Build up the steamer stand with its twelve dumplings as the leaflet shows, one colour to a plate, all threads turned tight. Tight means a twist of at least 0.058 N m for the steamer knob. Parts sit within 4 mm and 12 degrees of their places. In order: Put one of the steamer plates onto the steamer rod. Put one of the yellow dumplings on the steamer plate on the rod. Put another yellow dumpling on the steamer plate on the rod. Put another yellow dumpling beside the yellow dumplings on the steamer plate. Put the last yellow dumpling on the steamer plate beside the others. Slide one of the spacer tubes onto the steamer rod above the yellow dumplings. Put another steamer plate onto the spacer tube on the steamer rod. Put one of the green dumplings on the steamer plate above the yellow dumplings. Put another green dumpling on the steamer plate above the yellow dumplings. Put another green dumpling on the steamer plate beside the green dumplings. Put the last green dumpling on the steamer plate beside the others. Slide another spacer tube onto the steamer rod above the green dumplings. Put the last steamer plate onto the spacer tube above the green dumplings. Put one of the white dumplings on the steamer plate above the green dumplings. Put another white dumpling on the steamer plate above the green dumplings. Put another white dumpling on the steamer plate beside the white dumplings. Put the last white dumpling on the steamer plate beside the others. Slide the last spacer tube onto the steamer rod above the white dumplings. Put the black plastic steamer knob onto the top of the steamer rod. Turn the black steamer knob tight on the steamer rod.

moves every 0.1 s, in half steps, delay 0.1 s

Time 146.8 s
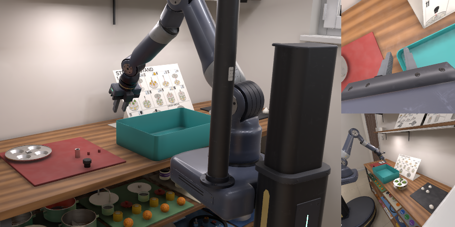C516 R448608632472585545585500553028e508499566

R404512451504496503500
R404514451503496505500
R406516451503494505500
R406518451504494503500
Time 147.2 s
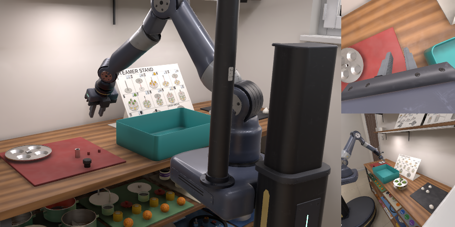C516 R426612622469583546583500556028e496505562

R408520451504494503500
R409522449503494505500
R411524450
R412526452502496502500
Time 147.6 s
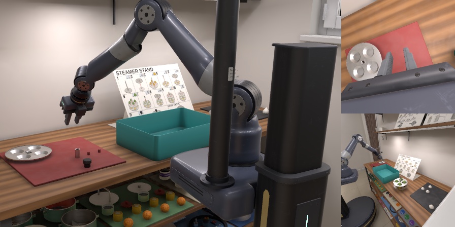C516 R405616611465581547580500560028e484514557

R412530452504494503500
R413532450503496505500
R422534454501496504500
R431532461502496502500
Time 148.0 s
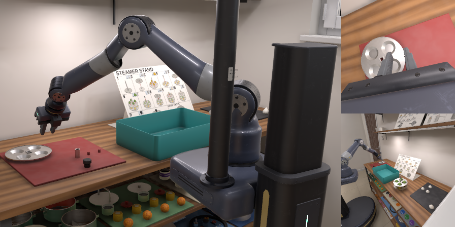C516 R385623600463580548579500562028e472528552

R446526469
R465518478502498502500
R484508487
R497500495
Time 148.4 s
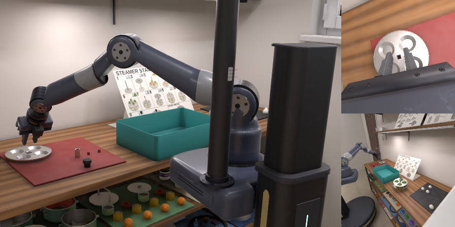C516 R372630593461579548578500563028e466540549

hold
R502498500
R502500500
R500514502500498500500
R500528502500496500500
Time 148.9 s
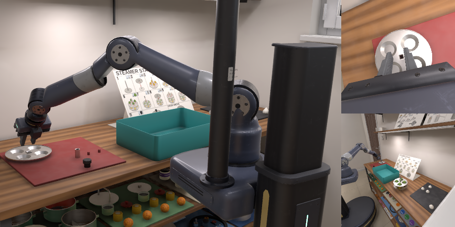C516 R371630593461579548577500563028e465541548

R502530502
R502524500
R502514498
R502508498
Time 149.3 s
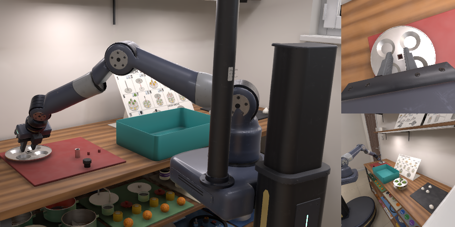C516 R371637593460579547576500565028e464545549

hold
hold
R502502500500500500472
hold
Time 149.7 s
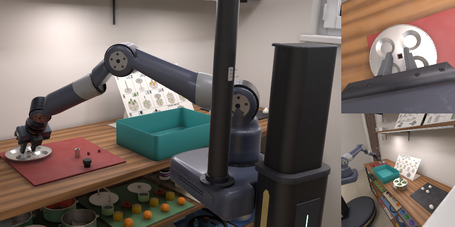C516 R371638593460579547576500565028e464546549

hold
hold
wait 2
R504476499
R510448504
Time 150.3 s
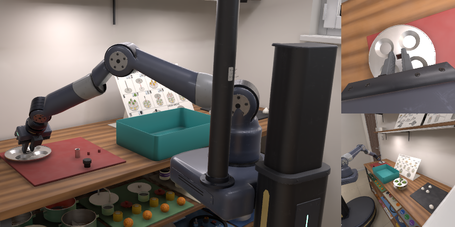C516 R371638593460579547576500565017e464546549

R533428519500506502500
R563432536500512500500
R582436547500516500500
R589448550500520500500
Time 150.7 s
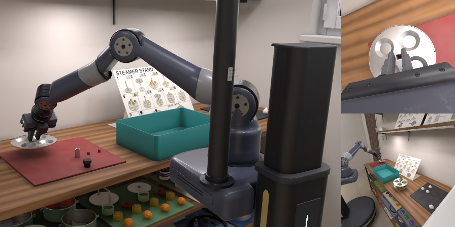C516 R378625597462578549579500561017e469533550

R593456553500522500500
R595460553500524500500
R597462555500524498500
R599464556500526498500
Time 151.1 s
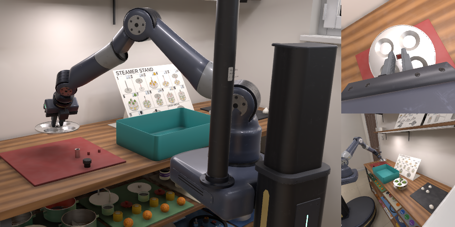C516 R398616609470579554587501548017e479519554

R597466555500528500500
R597468555500528500500
R599470556500528500500
R597472555500528500500
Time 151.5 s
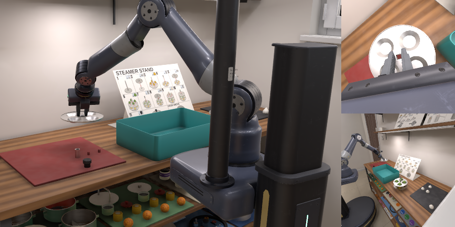C516 R419609621481579559595500530017e489509558

R599472556500530500500
R599472556500530498500
R599474556502530498500
R599476556502532500500
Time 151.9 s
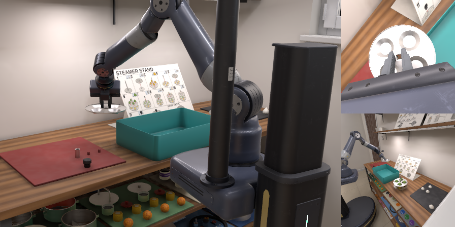C516 R440603633495579561600500508017e498503562

R599478556500532500500
R599478556500530500500
R599480556500530500500
R597482555500530500500
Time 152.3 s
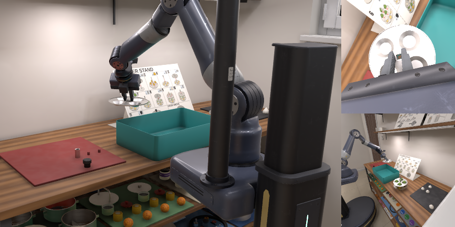C516 R462599646509579561599500484017e506500566

R597482555500530500500
R599482556500530498500
R599484556502528498500
R597486555502528500500
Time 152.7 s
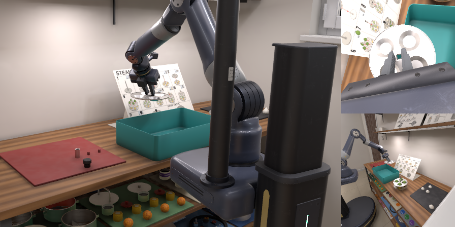C516 R483595659524579557593500462017e513500572

R597486555500528500500
R595488555500526500500
R595490555500526500500
R595490553502526500500
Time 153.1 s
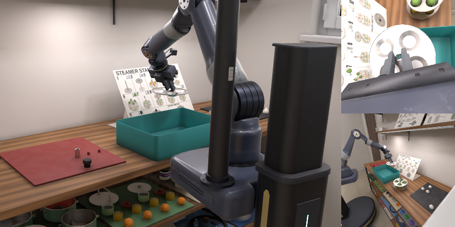C516 R505593671535579551583500444017e520502580

R597492553502524498500
R597492555500522498500
R595494555500522500500
R595496555502522500500
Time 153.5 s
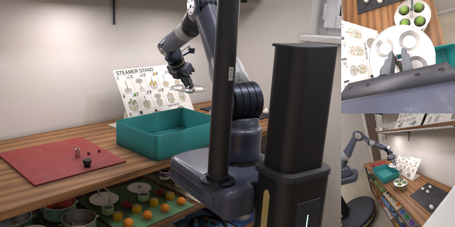C516 R525591684544579543570499429017e526507588

R595500555502518500500
R593500555500516500500
R587502550500510500500
R578504544
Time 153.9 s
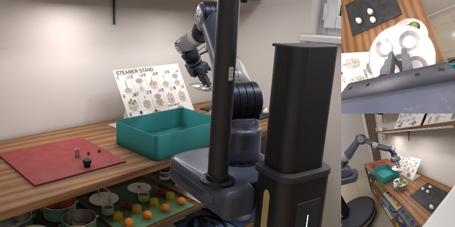C516 R547592697550579536559500419017e534515599

R561502536502500498500
R543502525
R521500511
hold
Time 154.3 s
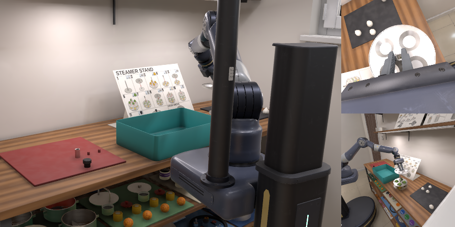C516 R560593705551579535558500418017e540522604

hold
hold
R514500488
R529502480
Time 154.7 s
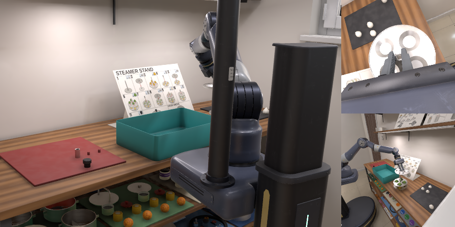C516 R561593706551579536558500418017e541522604

R536504477
R532506477
R523504483
R514502490
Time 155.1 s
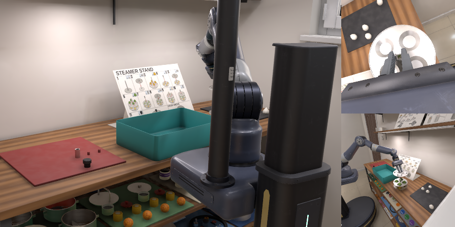C516 R568595701551579536558500418017e544518602

R505506495
R500510498
R500516498
R500518498
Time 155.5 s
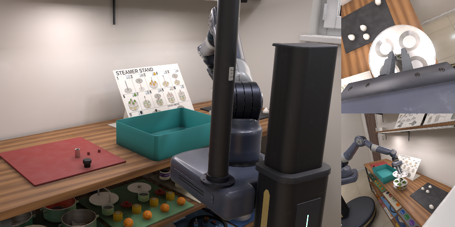C516 R569597700551579536558500418017e545518602

R500520498
R500520498
R500524498
R500530498
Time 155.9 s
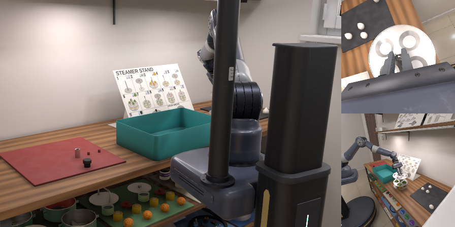C516 R570602700551579536558500418017e545520603

R500530498
R500526498
R500524498
R500522498
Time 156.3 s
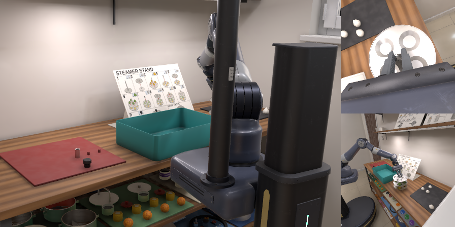C516 R570608700551579536558500418017e545523605

R500514498
R500506498
hold
hold
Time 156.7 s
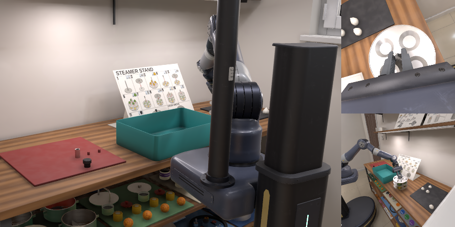C516 R570612701551579536558500418017e544524606

R500500498500500500511
hold
hold
R501500496
hold
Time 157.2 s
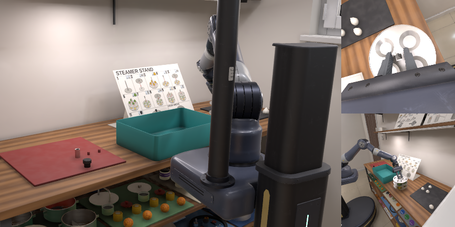C516 R569612701551579536558500418028e544525606

hold
R500478498
R500454498
R500430498500500502500
R499420496497498504518
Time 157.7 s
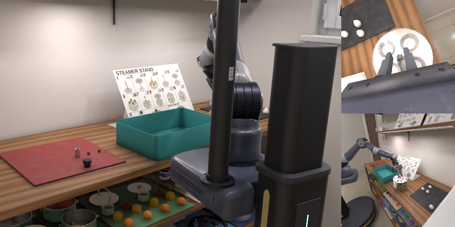C516 R569606700550579535558500418028e545522605

R492420489495494509500
R485434481490490513500
R487452480490492511500
R490466484495494509500
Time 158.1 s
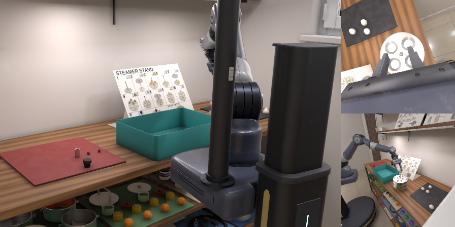C516 R567590698543584534562500421046e546514599

R495482491
hold
hold
hold
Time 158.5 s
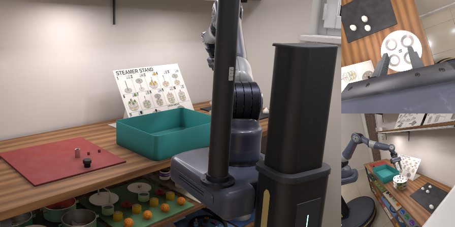C516 R566587696540586533563500423046e546511597

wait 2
B501498500
B503492500
R502498500 B505483500
B508474499
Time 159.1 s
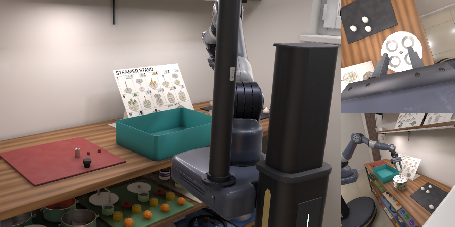C516 R568587698540585533563500423046e547511598

B510465499
B513458499
B515451499
B517445499
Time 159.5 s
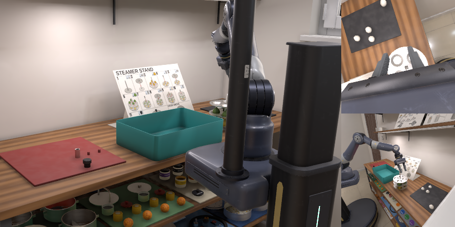C516 R578587708540585533563500422046e558511609

B518442499
R500498498 B519438499
B520435499
B520436499
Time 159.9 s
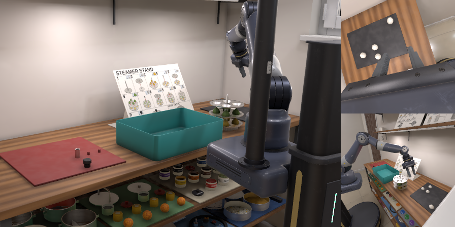C516 R600587730540586533563500422046e577511628

B520436498
B519437498
B518440499
B517445499
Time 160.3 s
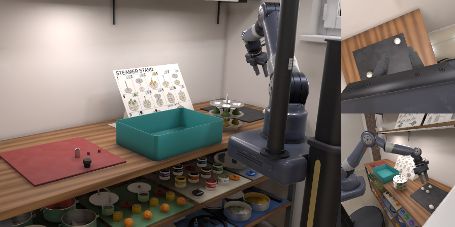C516 R619587749540586533562500422046e598511649

B516450499
B513458499
B510465499
B508473500
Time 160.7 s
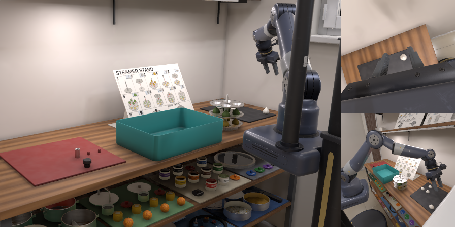C516 R638587766540586532562500422046e615511665

B506481500
B503491500
hold
hold
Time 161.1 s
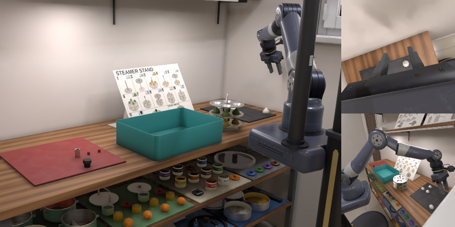C516 R643587771540586532562500422046e622511672

hold
hold
R495520493497494504500
R487542490495488507500
